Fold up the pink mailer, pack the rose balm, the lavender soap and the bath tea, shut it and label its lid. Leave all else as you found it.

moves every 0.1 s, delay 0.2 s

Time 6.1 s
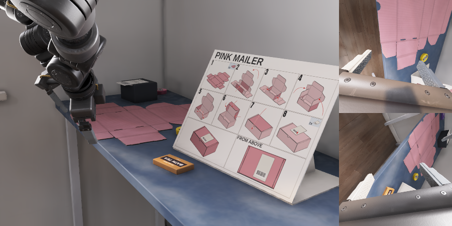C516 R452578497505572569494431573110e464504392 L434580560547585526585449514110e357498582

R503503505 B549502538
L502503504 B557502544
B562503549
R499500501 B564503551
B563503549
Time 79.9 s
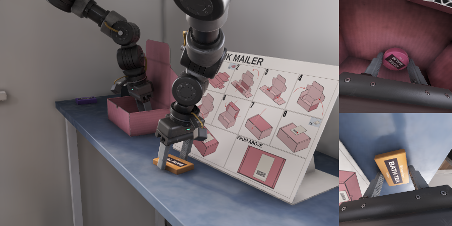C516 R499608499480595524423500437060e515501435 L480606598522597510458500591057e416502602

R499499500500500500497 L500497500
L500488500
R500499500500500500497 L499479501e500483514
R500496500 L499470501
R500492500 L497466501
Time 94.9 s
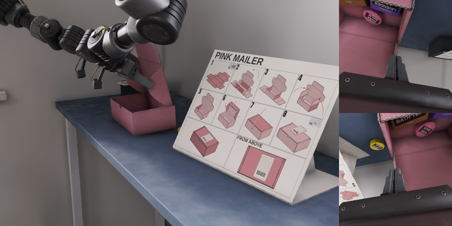C516 R484572569573560535456501590002e493517494 L462572616574559533459500591002e356514630

R484527490502494492500 L481528495505506495500e488512491
R488526490498491496500 L484526498505509499500
R494515495
L499506499500501503500
hold
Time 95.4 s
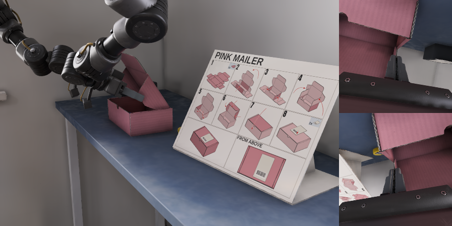C516 R477582566580548536459499591002e486517504 L456581612579548537457501590002e353523623

L500503500
R500503500499500502514
hold
hold
hold
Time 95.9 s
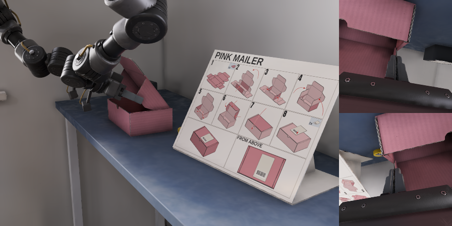C516 R477582566580548537458500591002e486517504 L455582612579549537457501590002e353523623

R500500500
R492495496
R480488491499499501503
R482484489498495501500
R494485489497489501500
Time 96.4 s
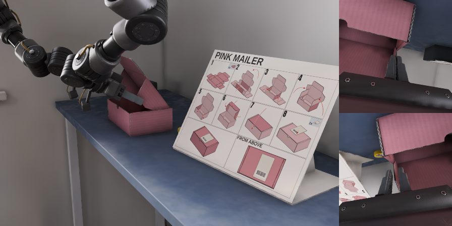C516 R476582565579550536458500591016e486518504 L455582612579549537457501590002e353523623

R507488486495484501500
R513489482494481502503
R514488482494481502500
R512487488494481502509
R511483496494481502500
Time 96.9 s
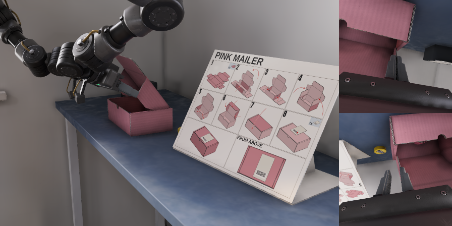C516 R473575558568554549440504580022e497508501 L455582612579549537457501590002e353523623

R512478502494481503509
R512477506495483503500
R512477507496484502500
R511477507496485502509e513519438
R514476508496484502500e508516447
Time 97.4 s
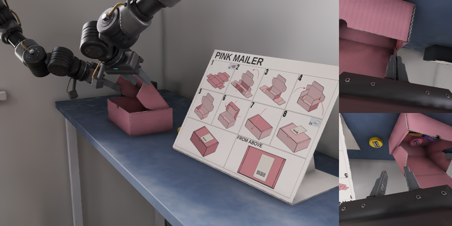C516 R479565556547563563416508554040e512492488 L455582612579549537457501590002e353523623

R517476508495482501514e510492470
R514478512494481501500
R510482516494481502514
R504485523494480503500
R501487529494480503514
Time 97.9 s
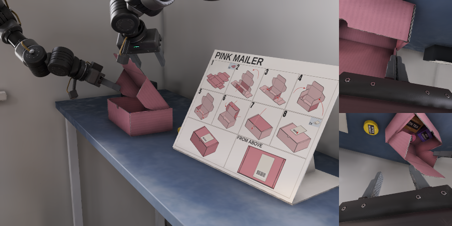C516 R486554559527568568405509528063e519492467 L455582612579549537457501590002e353523623

R497489533494481502500
R496491535494481502511
R495496533494481502500
R495501532494481502509
R494508530494481503500e488491537
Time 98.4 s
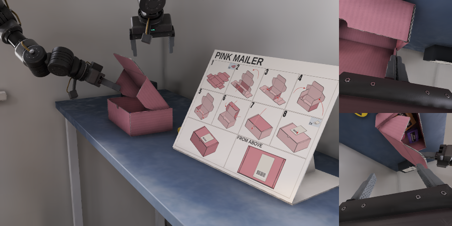C516 R486547575498577564401506489101e520480477 L455582612579549537457501590002e353523623

R494512529495482503500
R496509520497488501500
hold
hold
R500500498500500500500
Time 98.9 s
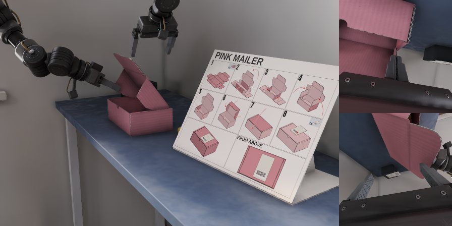C516 R484550590476582552409500458110e514476495 L455582612579549537457501590002e353523623

hold
R500501501
hold
R496504499
R491508496
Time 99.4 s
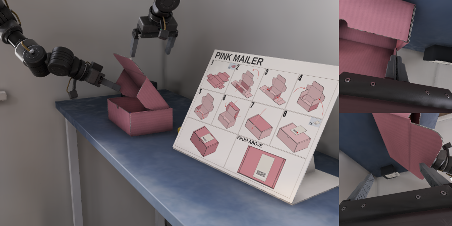C516 R484550589476582552409500458110e514476495 L455582612579549537457501590002e353523623

R489511495499499503500
R489512495498500505500
R490514495497500506500
R491515496497500507500
R492516496496500507500
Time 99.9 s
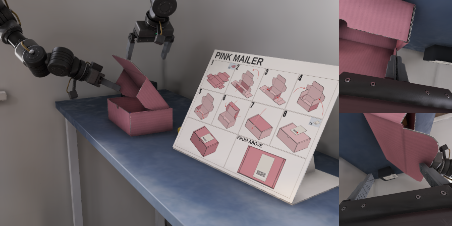C516 R480554588473582551409496458110e513479495 L455582612579549537457501590002e353523623

R493518496496499506500
R495518497497499506500
R496520497497500506500
R498520498497500506500
R500520499497500506500
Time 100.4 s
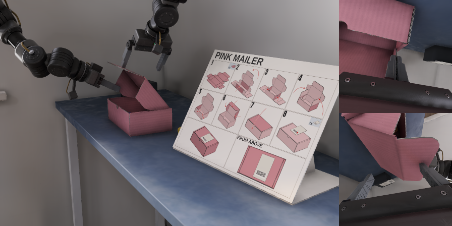C516 R476560586463581546411484458110e511485496 L455583612579549537458500591002e353523623

R503520500496500506500
R504519501496500506485
R503519501496500507500
R501518500496500508470
R502513500 L500500499500500500500
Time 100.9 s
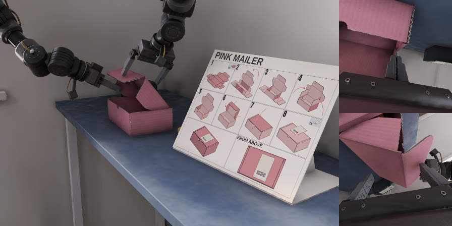C516 R475569586452578541414469459110e507491500 L455583612579550536458500591002e353523623

R504508501
R502506500500500498500 L500500499
hold
hold
R501505500 L500502500500500500510
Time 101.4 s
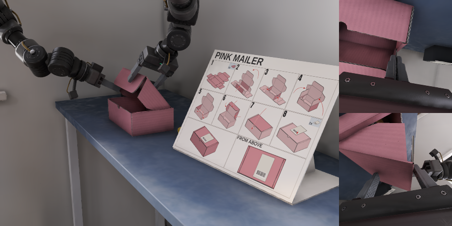C516 R476574586446575538417460460081e503493503 L455583612578550537457500591002e353523623

R500505499500500498500 L497503500
R500505499500501497500 L485498497
R500505499500501497497 L473491494498500502506
R500505499500500497497 L476488501494500506500
R499505499501500497500 L486488511489501510504e487463528
